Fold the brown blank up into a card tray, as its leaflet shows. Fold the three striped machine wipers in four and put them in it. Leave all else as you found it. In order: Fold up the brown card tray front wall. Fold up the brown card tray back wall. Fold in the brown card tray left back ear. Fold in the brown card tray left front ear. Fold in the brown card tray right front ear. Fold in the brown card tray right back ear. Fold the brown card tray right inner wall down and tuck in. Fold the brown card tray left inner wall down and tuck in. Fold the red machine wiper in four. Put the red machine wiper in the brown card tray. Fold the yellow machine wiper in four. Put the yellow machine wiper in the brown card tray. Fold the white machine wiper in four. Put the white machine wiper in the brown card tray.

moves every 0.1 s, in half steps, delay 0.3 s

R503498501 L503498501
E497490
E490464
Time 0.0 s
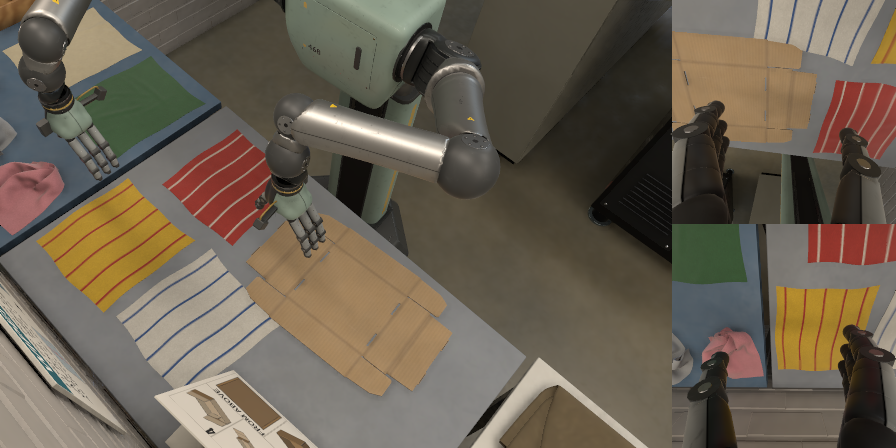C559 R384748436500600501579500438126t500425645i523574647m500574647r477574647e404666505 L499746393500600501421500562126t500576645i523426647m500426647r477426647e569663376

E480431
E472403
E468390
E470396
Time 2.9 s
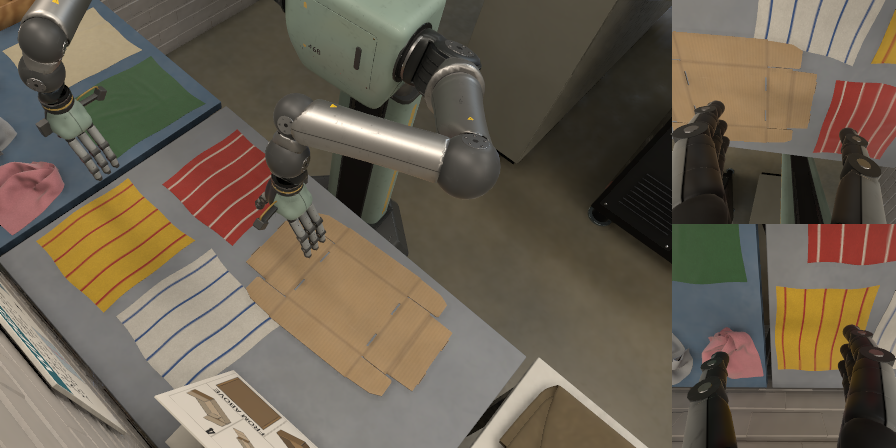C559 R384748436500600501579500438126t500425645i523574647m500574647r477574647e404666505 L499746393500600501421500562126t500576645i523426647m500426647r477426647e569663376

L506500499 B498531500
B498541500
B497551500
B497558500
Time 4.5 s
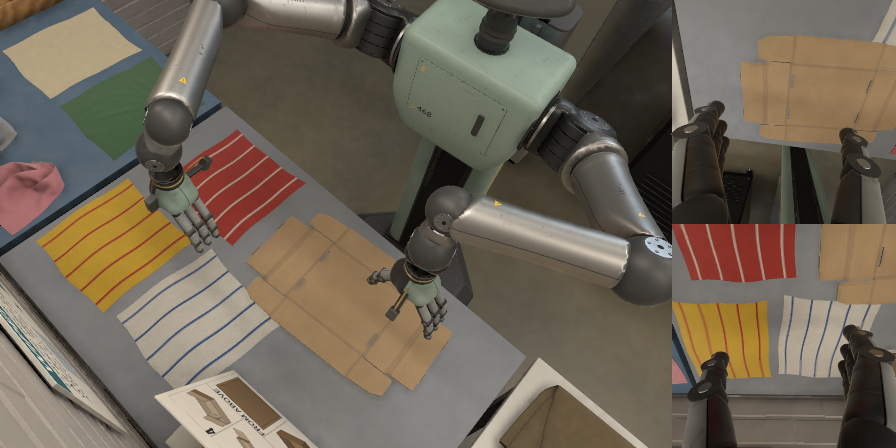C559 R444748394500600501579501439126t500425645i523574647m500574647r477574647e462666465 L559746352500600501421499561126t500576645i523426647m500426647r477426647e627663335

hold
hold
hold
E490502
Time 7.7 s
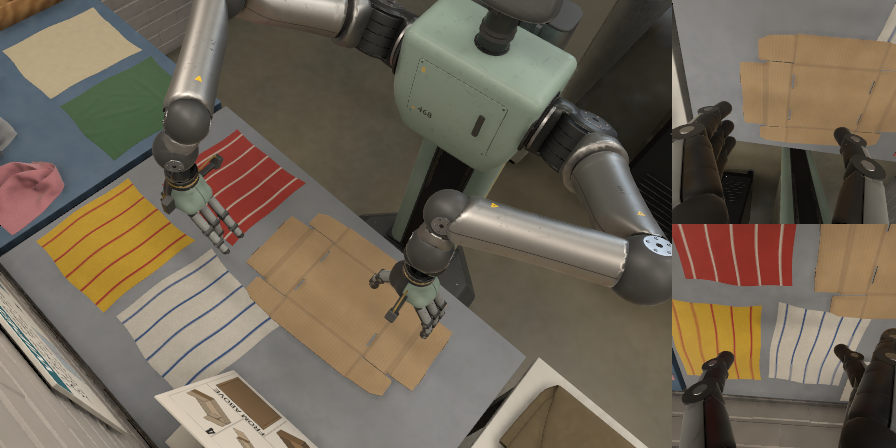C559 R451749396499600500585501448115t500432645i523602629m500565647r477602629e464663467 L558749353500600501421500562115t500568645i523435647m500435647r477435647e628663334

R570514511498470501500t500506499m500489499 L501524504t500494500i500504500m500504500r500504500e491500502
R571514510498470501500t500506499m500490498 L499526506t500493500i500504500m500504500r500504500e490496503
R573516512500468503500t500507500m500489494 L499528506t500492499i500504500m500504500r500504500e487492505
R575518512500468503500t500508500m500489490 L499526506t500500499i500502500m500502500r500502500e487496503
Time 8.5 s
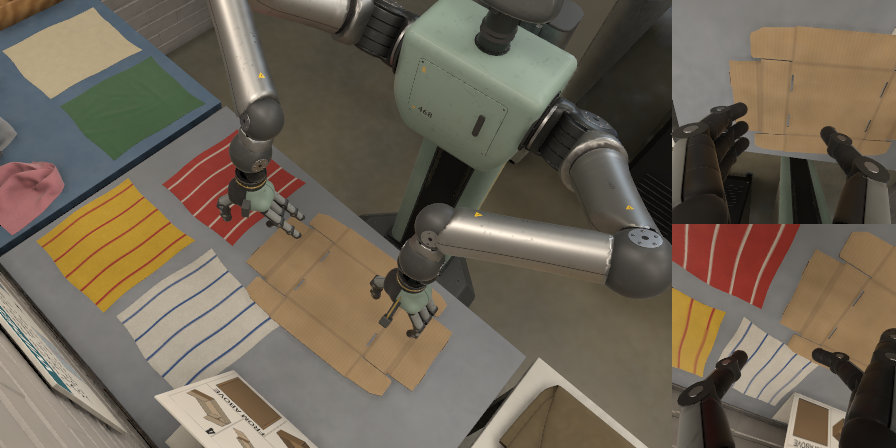C559 R481755400496600498599504490071t500449645i523602629m500537639r477602629e466658469 L557760354500600501421500562085t500553645i523451647m500451647r477451647e624661336

R579526510500466503500t500509488m500497499e505514461 L499530506t500499500i500499500m500499500r500499500
R579526510498464504500t500509490m500496500e511508456 L499530506
R579526510497464502500t500509493e517502454 L499530506498500501500
R580528508498468501500t500508497e521504446 L499528506
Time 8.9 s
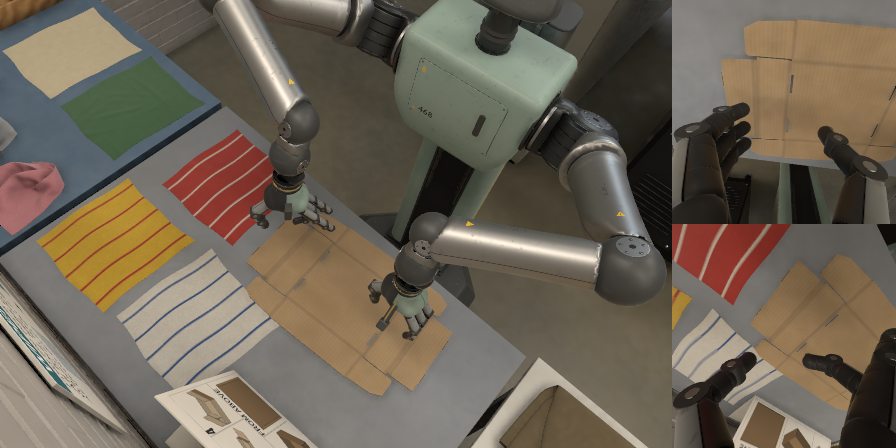C559 R498761402495600495599506516047t500461638i523602629m500526631r477602629e467659464 L557767355500600501421500561076t500547645i523454647m500454647r477454647e622665335

R577530508500470503500t500507499e525512435 L501528507
R576532507499472506500t500496503m500496499e530514428 L499528506
R575534508499474506500t500503500m500499500e538516425 L499528506e491530495
R573536506498474504500e542520427 L499528506
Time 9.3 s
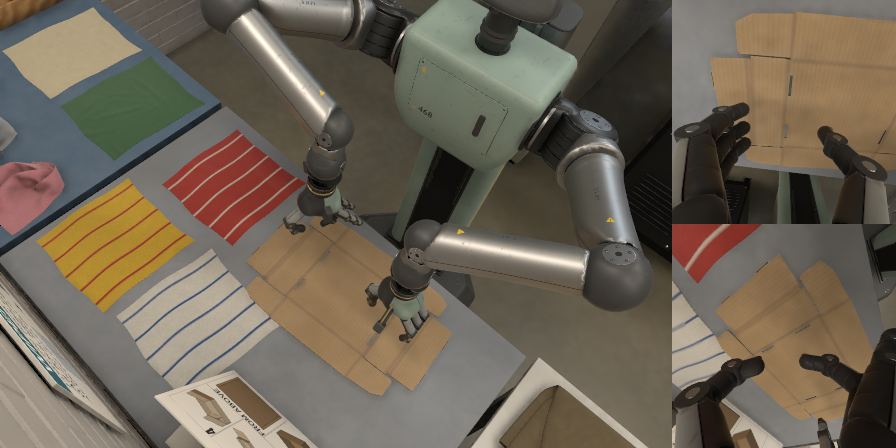C559 R515767404494600493592508539035t500471629i523602629m500523631r477602629e470660454 L556774356500600500421500561079t500549645i523453647m500453647r477453647e619668334

R571538506498474504500m500501500 L499526506
R566538507498476504500m500501500 L499524506
R565538505498476504500 L499524506
R562536505498476504500t500501500 L499524506
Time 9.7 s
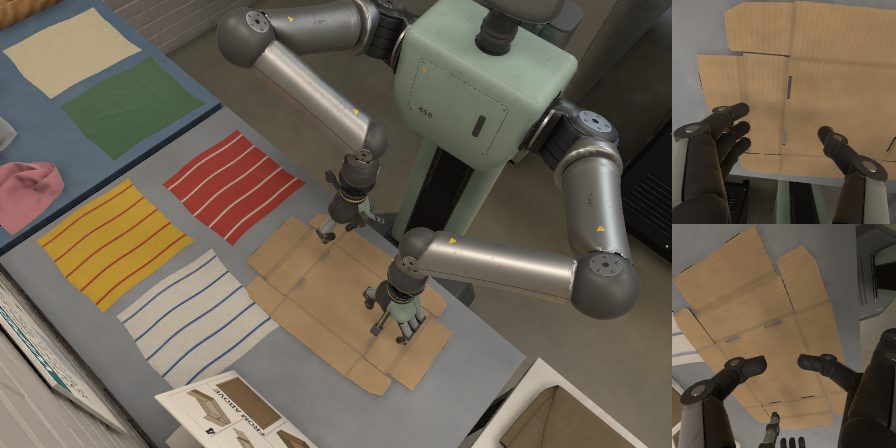C559 R530775405492599491581512557031t500473629i523602629m500522631r477602629e479663437 L556780357500600500421500561079t500549645i523453647m500453647r477453647e617674333

R556536504498478504500 L501522504
R554534504500480503500 L499520506
R549532505500482503500 L498518504
R534522504500488503500 L498512504
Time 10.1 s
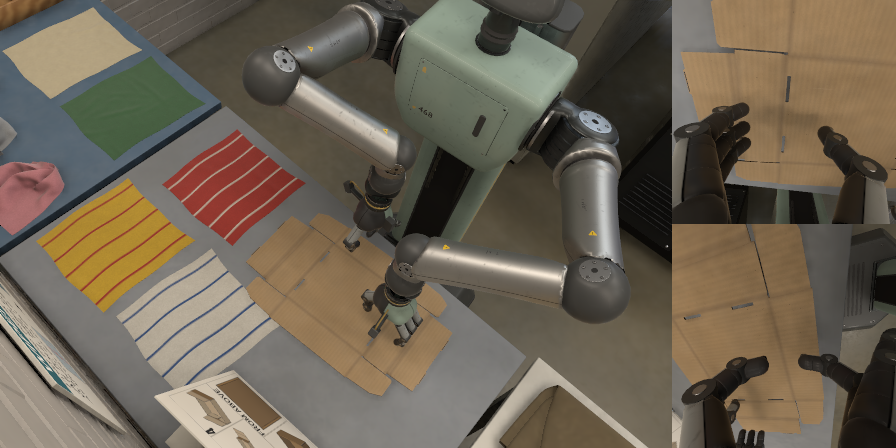C559 R544783405490599488569516571030t500475629i523602629m500523631r477602629e491669422 L556786358500600500421500561079t500549645i523453647m500453647r477453647e615677332

R515508503 L501504504
hold
L500498503
hold
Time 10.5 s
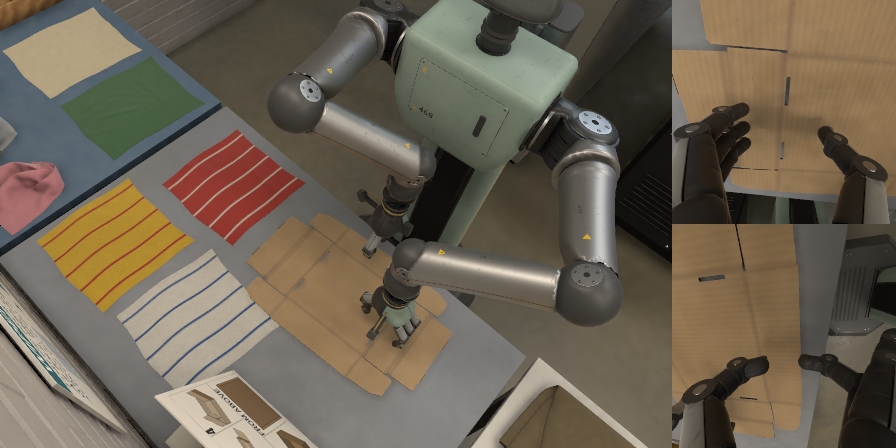C559 R553789405489599487560517578030t500475629i523602629m500523631r477602629e501675413 L556789358500600500421500561079t500549645i523453647m500453647r477453647e614680332

hold
hold
R498498504 L501496504
hold
hold
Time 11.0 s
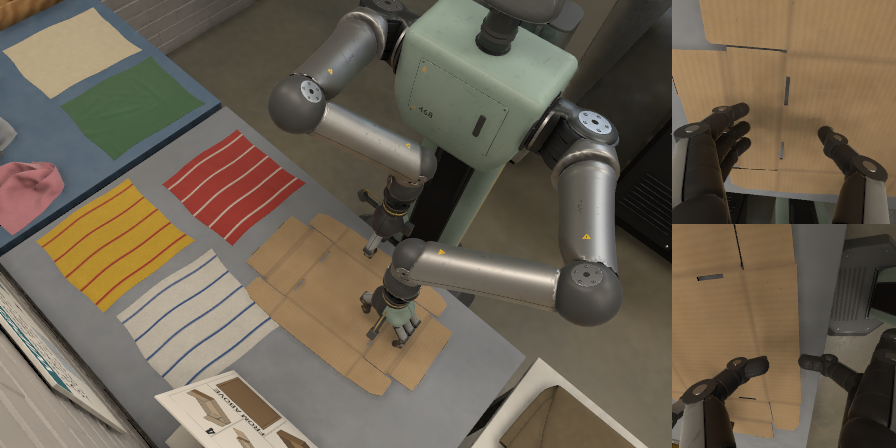C559 R553789406489599487561517578030t500475629i523602629m500523631r477602629e502676413 L556789358500600500421500561079t500549645i523453647m500453647r477453647e614680332

hold
L498500501
L498504501
L500508503
L500508503
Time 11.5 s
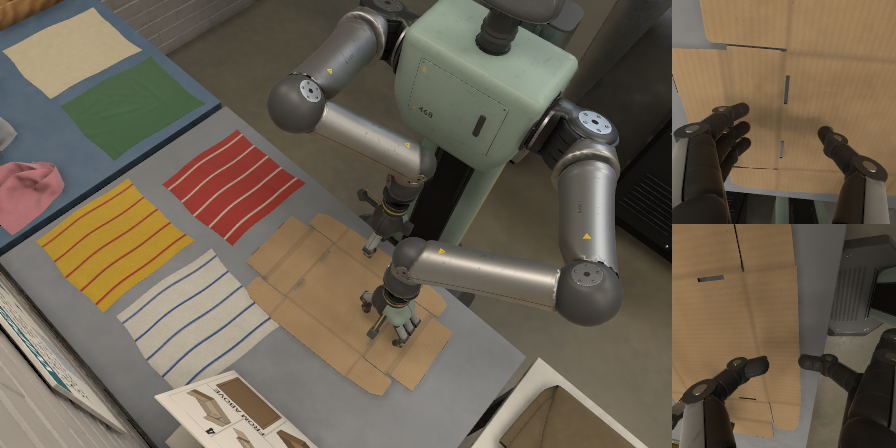C559 R552789406489599487561517578030t500475629i523602629m500523631r477602629e502675413 L556789359500600500421500561079t500549645i523453647m500453647r477453647e614680332

L501508502
L501510502
L500510503
L500510503
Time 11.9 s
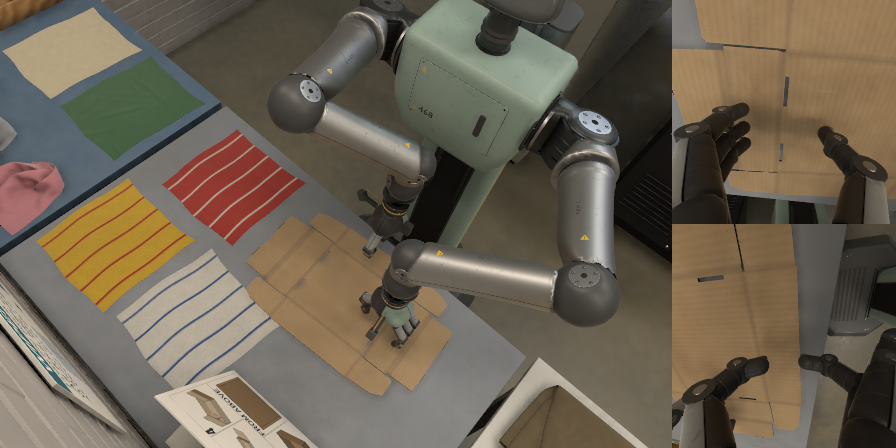C559 R552789406489599487561517578030t500475629i523602629m500523631r477602629e502675413 L555790359500600500421500561079t500549645i523453647m500453647r477453647e613681332

L498510501
L498508501
L500508503
L501508502499500498500
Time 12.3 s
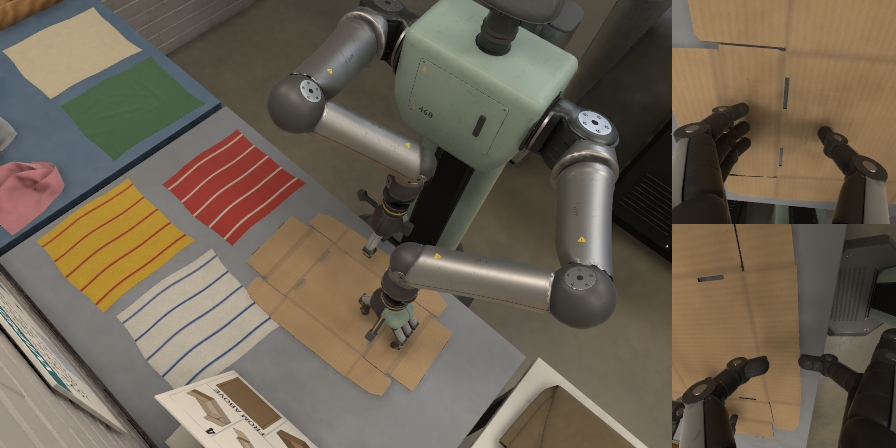C559 R552789406489599487561517578030t500475629i523602629m500523631r477602629e502675413 L555793359500600500421500561079t500549645i523453647m500453647r477453647e613683332

L501498502500500500500
hold
L500498503
hold
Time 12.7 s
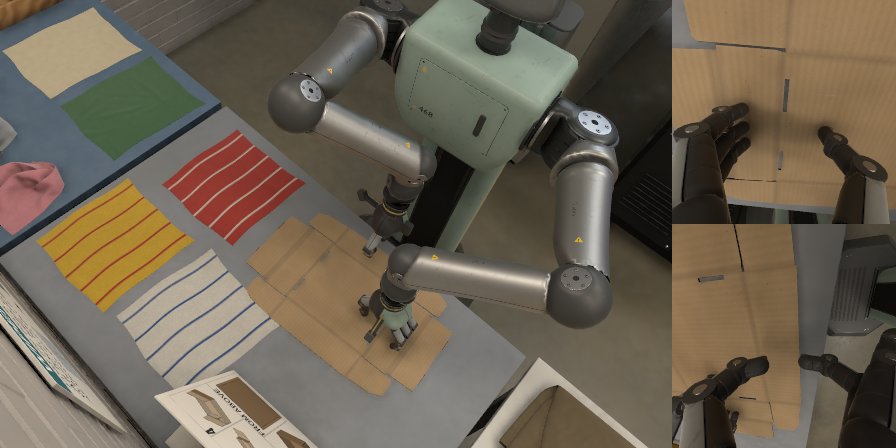C559 R553789406489599487561517578030t500475629i523602629m500523631r477602629e502675413 L555794359500600500421501561080t500549645i523452647m500452647r477452647e612683332

hold
hold
L500500503
L501502502
L501504502
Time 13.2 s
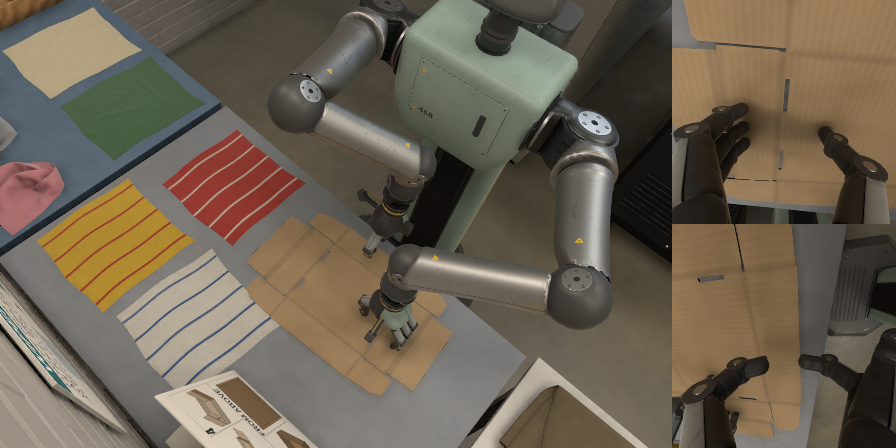C559 R552789406489599487561517578030t500475629i523602629m500523631r477602629e502675413 L555794359500600500421500561080t500550645i523452647m500452647r477452647e612683332

hold
L501506502
L501504502500500500500
Li500499500
Lt500500499
hold
L501506502
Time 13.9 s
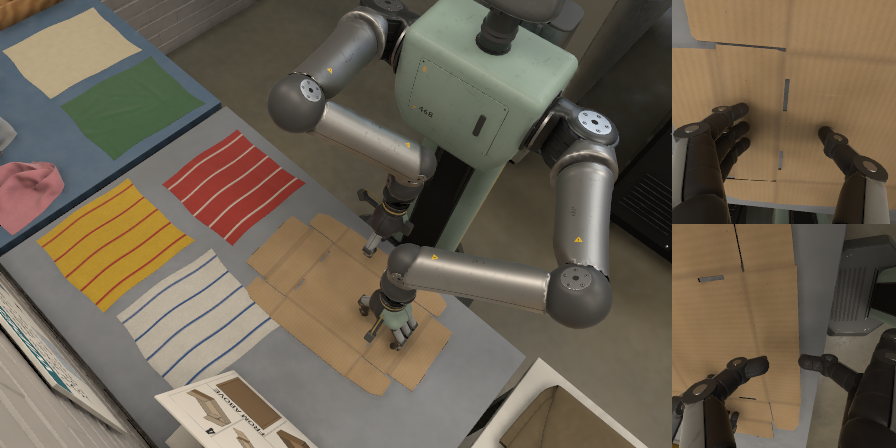C559 R552789406489599487561517578030t500475629i523602629m500523631r477602629e502675413 L555794359500600500421500561080t500550645i523452647m500452647r477452647e612683332

Lm500499500
Li500499499
L501504502
R501502502 Lt500500501
R501506502
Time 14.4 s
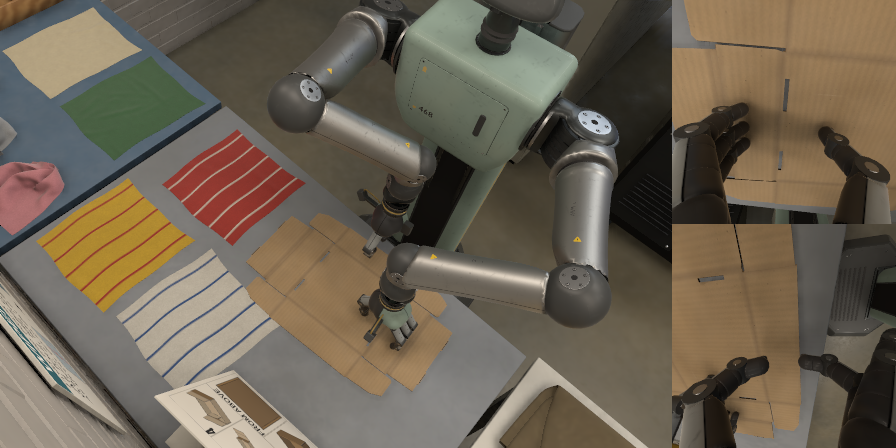C559 R552789406489599487561517578030t500475629i523602629m500523631r477602629e502675413 L555794359501600500421501561080t500550645i523452647m500452647r477452647e611683333

R501508502 Li500500501
R498508501
R498508501 L501506502m500499499
R500508500 Li500501500r500500499
R501510502 L501504502
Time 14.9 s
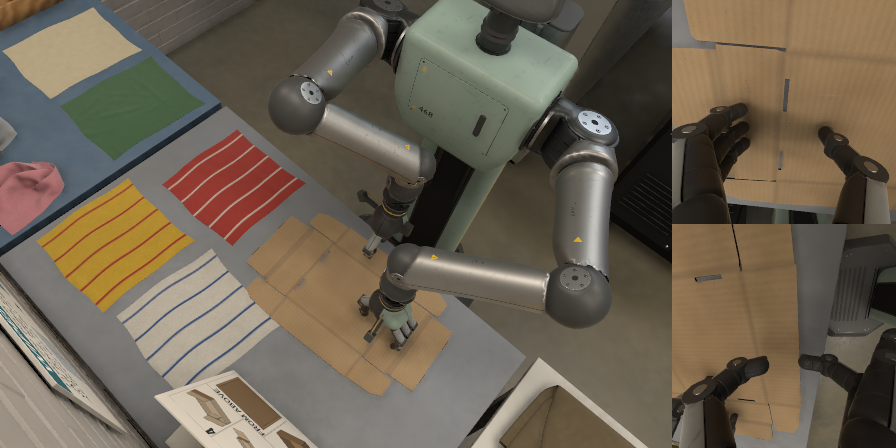C559 R553790406489599487561517578030t500475629i523602629m500523631r477602629e502677413 L555794359501600500421500561080t500550645i523451646m500452647r477452647e612683332

R501510502 Lm500500501
R501510502 Lr500500501
R500508503 Li500501500r500500501
R500508503 Lm500501500
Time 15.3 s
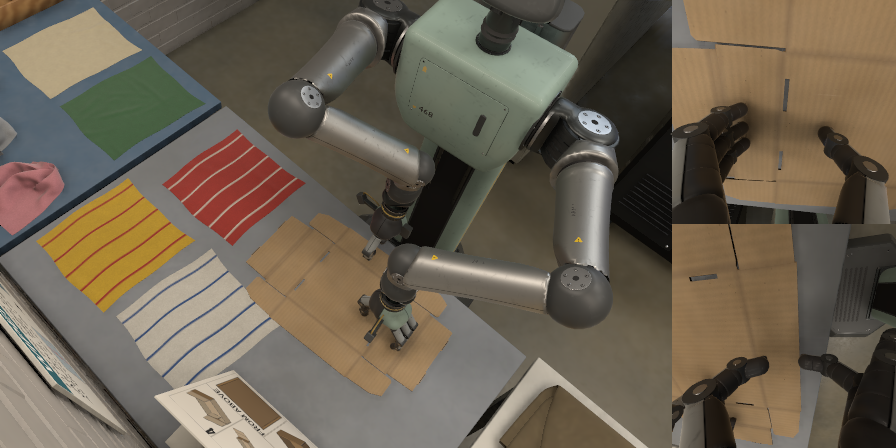C559 R552792406489599487561517578030t500475629i523602629m500523631r477602629e502678412 L555794359500600500421500561081t500550645i523451647m500451646r477452646e612684332

R500508500
R500510500
R501510502 Lm500501500
R501510502 Lm500501500
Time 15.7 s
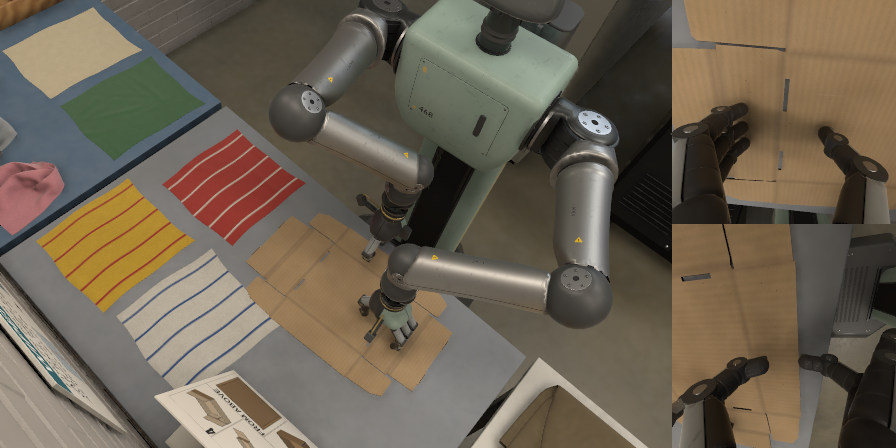C559 R553794406489599487561517578030t500475629i523602629m500523631r477602629e502680412 L555794359500600500421500561081t500550645i523452646m500451647r477452646e612683332

R500508503 Lt500500499
R500508503
R501510502499500498500
R500508500
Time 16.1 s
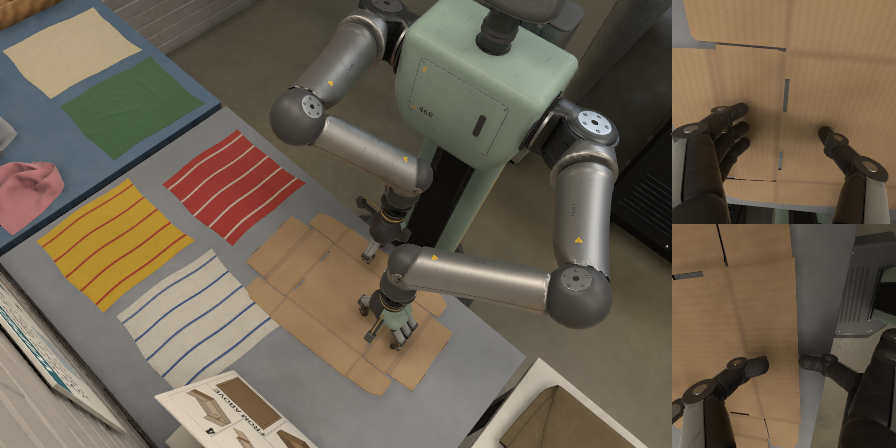C559 R553797406489599487561517578030t500475629i523602629m500523631r477602629e502682411 L555794359500600500421500561081t500550645i523452646m500452646r477452647e612684332

R498496501
Rm500502502
Lt500500501
hold
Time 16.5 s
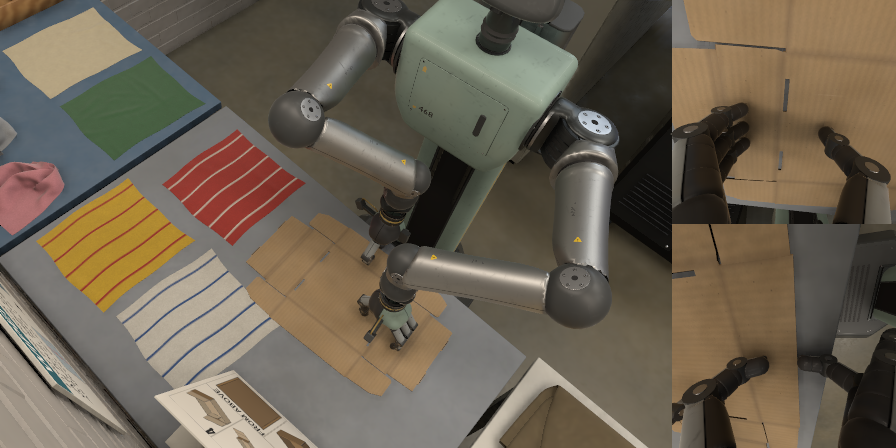C559 R553799406490599487561517578029t500475629i523602629m500521629r477602629e502684411 L555794359501600500421501561080t500550644i523452646m500452646r477452646e612684333

hold
hold
R500500500
R499500498 L501506502
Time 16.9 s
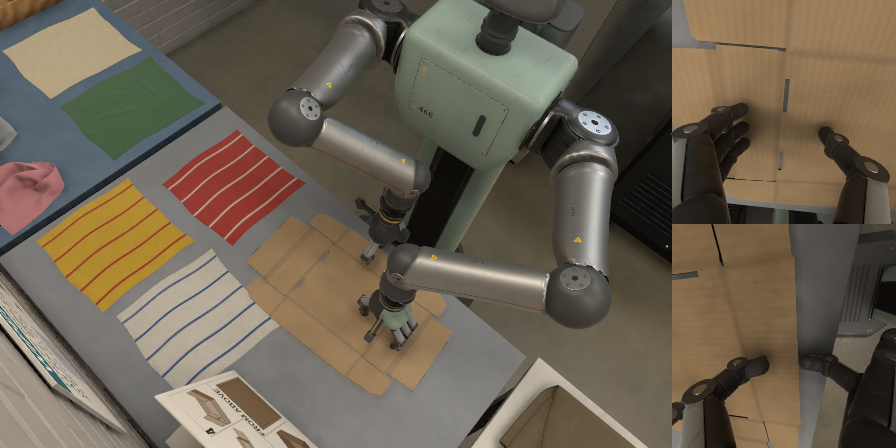C559 R552798406490599487561517578030t500475629i523602629m500523630r477602629e502683412 L555794359501600500421500561080t500550645i523452646m500452646r477452646e612683332

R499500498
R496500498498500501500 L501504502
R496500498m500501501
R501500502500500500500
hold
